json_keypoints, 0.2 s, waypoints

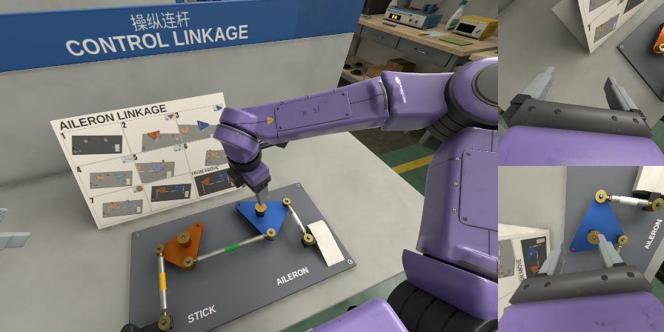R 430 -153 114, 6 -18 -98, -95 -30 -1, 60. L 492 367 149, 32 -42 -85, -79 -61 0, 94. Base. Head -20 46. Camera 126 -28 541, 65 -24 -72, -34 -94 0
{"right": {"points": [422.3, -131.1, 231.4, 468.2, -141.0, 114.0, 391.7, -165.2, 113.5]}, "left": {"points": [452.6, 417.3, 250.6, 446.6, 332.3, 148.7, 536.5, 402.4, 148.7]}, "base": [0.0, 0.0, 0.000], "head": [-0.352, 0.800]}

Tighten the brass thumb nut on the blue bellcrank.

{"right": {"points": [429.2, -130.0, 233.2, 480.5, -140.7, 118.1, 409.3, -177.5, 117.6]}, "left": {"points": [452.8, 417.2, 250.5, 446.8, 332.2, 148.6, 536.7, 402.3, 148.6]}}
